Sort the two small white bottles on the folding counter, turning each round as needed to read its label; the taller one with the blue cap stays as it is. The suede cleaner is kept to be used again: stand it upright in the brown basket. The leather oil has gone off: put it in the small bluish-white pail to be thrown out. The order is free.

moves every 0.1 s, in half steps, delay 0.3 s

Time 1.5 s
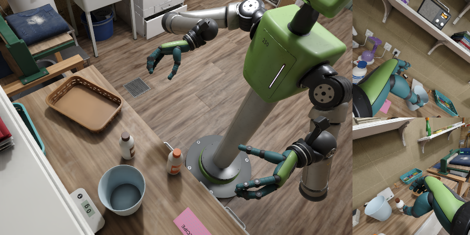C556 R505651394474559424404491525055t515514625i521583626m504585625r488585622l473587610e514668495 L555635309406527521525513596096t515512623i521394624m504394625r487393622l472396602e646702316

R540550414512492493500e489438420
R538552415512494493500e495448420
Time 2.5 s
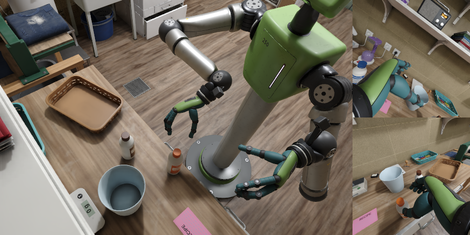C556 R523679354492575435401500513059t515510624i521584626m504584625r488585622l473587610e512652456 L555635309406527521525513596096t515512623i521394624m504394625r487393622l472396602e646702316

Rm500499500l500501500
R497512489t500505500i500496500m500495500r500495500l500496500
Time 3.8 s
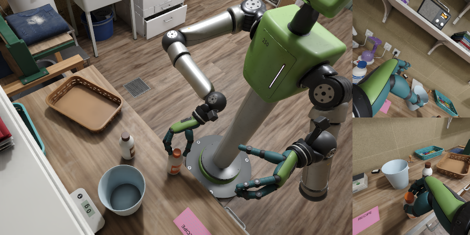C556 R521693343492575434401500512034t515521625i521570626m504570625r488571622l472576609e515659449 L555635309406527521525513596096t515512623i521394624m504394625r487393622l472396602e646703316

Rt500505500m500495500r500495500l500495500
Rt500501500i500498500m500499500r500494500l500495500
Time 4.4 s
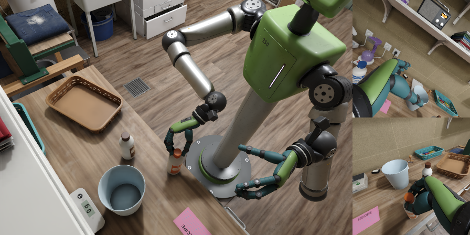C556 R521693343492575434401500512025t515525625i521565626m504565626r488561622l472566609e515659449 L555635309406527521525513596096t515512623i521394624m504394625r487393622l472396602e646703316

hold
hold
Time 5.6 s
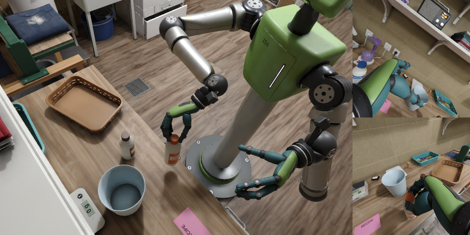C556 R513672352489575435401500517023t514527624i521564626m504565625r488559622l472561609e511644456 L555635309406527521526513596096t515512623i521394624m504394625r487393622l472396602e646703316

R427490577499510502500
R427494576500510500500
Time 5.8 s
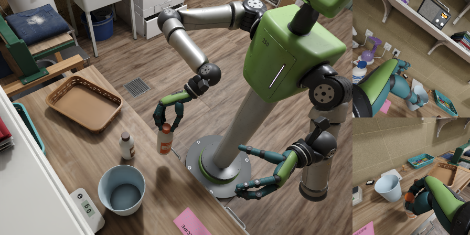C556 R508670358487575435402501520022t514527624i521564626m504565625r488558622l472560609e510643461 L555635309406527521526513596096t515512623i521394624m504394625r487393622l472396602e646703316

R427494571500510500500
R423494568500510500500
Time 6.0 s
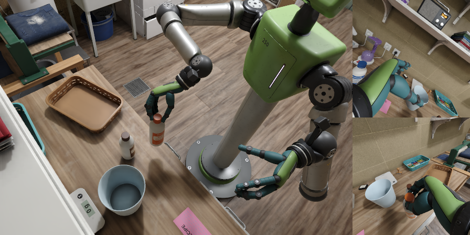C556 R500669366485575436403500524022t515527624i521564626m504565626r488557622l472559609e509642470 L555635309406527521526513596096t515512623i521394624m504394625r487393622l472396602e646703316

R419494569500510500500
R418494565500510500500
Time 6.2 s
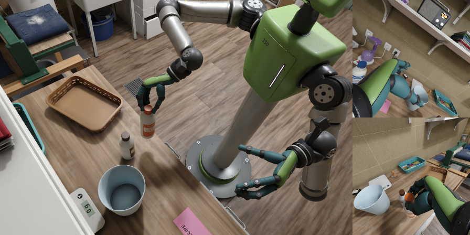C556 R492669374483575436404501527022t515527624i521564626m504565626r488557622l472559609e508642479 L555635309406527521526513596096t515512623i521394624m504394625r487393622l472396602e646703316

R415492560499510502500
R412492555499512502500
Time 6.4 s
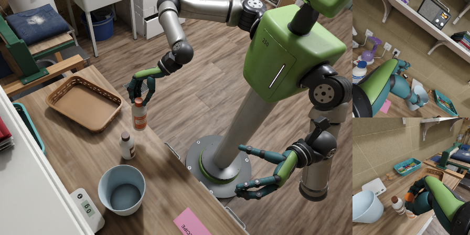C556 R481668384480575437405501532022t515527624i521564626m504565626r488557622l472559609e509642490 L555635309406527521526513596096t515512623i521394624m504394625r487393622l472396602e646703316

R413494553500512500500
R410494550500510500500
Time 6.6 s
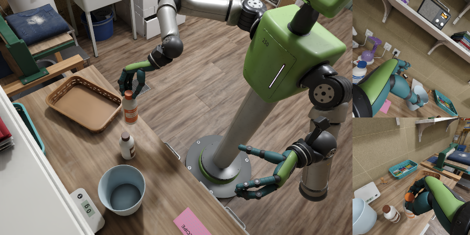C556 R473668389478575438406501534022t515527624i521564626m504565626r488557622l472559609e509642493 L555635309406527521525513596096t515512623i521394624m504394625r487393622l472396602e646703316

R408494547500510500500
R407496543500510500500
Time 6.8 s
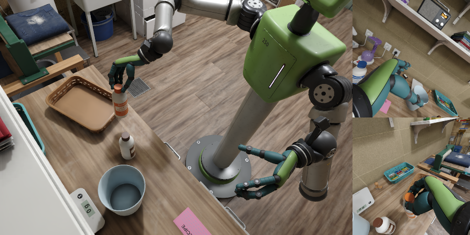C556 R461667396474575439408500539022t515527624i521564626m504565626r488557622l472559609e511642499 L555635309406527521525513596096t515512623i521394624m504394625r487393622l472396602e646703316

R405500543499510502500
R407512543499510502500
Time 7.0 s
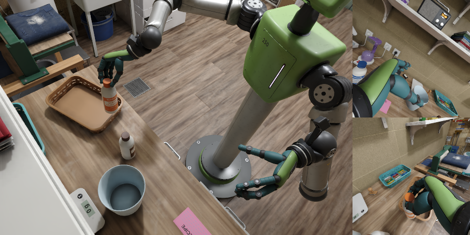C556 R453667400473575440409500542022t515527624i521564626m504565626r488557622l472559609e511642500 L555635309406527521525513596096t515512623i521394624m504394625r487393622l472396602e646703316

R412528540500512500500
R429548532500512500500
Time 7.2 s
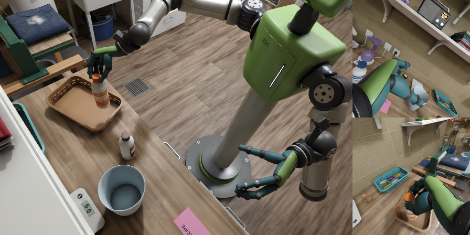C556 R440667406470575441411500546022t515527624i521564626m504565626r488557622l472559609e511642500 L555635309406527521525513596096t515512623i521394624m504394625r487393622l472396602e646703316

R449562521499510502500
R472562511499506502500
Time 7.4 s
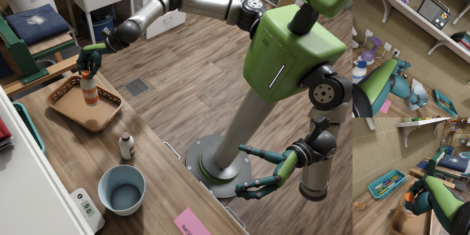C556 R432669409469575442412500548022t515527624i521564626m504565626r488557622l472559609e511643500 L555635309406527521525513596096t515512623i521394624m504394625r487393622l472396602e646703316

R491548504500504500500
R500526500500504500500
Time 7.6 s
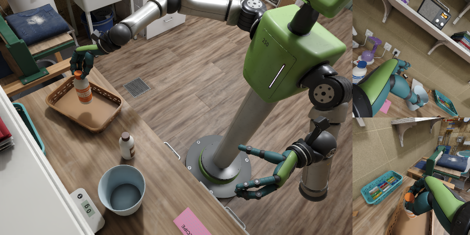C556 R424677413466575444415500552022t515527624i521564626m504565626r488557622l472559609e510646497 L555635309406527521525513596096t515512623i521394624m504394625r487393622l472396602e646703316

hold
hold
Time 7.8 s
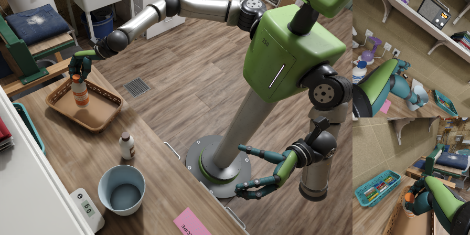C556 R423681414465575444415500553022t514527624i521564625m504565626r488557622l472559609e510648497 L555635309406527521525513596096t515512623i521394624m504394625r487393622l472396602e646703316

hold
hold
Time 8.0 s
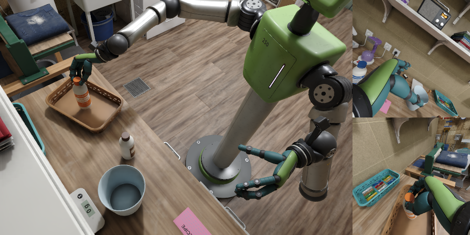C556 R422684414464575445416500554022t515527624i521564626m504565626r488557622l472559609e510649496 L555635309406527521525513596096t515512623i521394624m504394625r487393622l472396602e646703316

hold
hold
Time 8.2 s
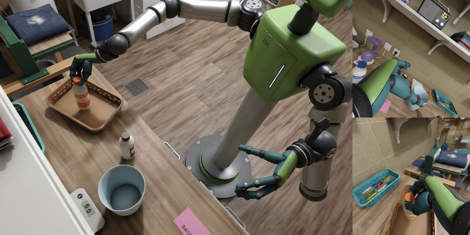C556 R423684414464575445416500554022t515527624i521564625m504565626r488557622l472559609e510649496 L555635309406527521525513596096t515512623i521394624m504394625r487393622l472396602e646703316

hold
hold
